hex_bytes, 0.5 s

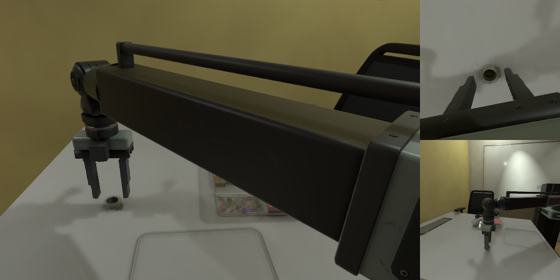R -218 362 516, 0 100 -1, 100 0 6, 56. Camera 404, 1 40 91, 100 -3 0

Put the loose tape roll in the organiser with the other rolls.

8027FF8AB8008008007E0
